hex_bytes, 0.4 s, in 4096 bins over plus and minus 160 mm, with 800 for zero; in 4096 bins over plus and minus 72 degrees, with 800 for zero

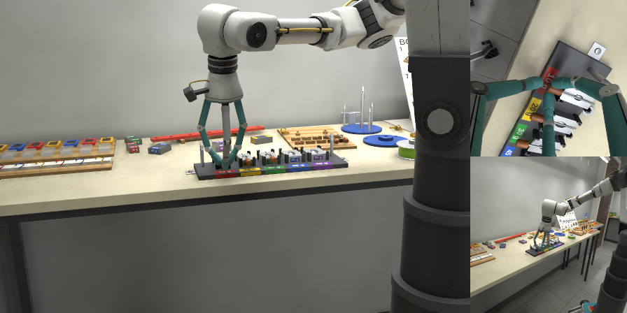R -33 302 1052, -3 98 19, -13 -19 97, 13, tips 0 -15 200, 10 6 201, -11 6 202. Base. Camera 342, -1 27 96, 100 3 0

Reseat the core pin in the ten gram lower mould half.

7F9800817800800800FFF800800800800800800800800800800800800
